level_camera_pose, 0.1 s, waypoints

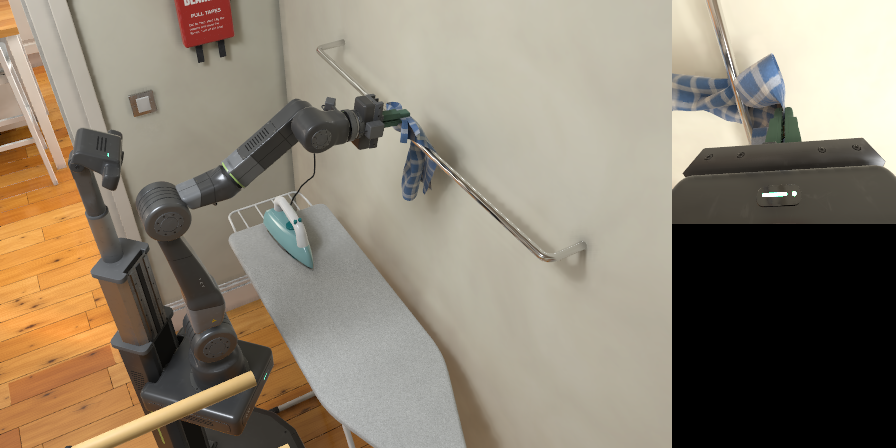R 132 788 1241, 88 14 45, 12 -99 7, 2. Camera 2372, -2 67 74, 100 3 0
R533697560588514545512401507002

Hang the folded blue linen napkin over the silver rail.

R527701556587523544520403511000
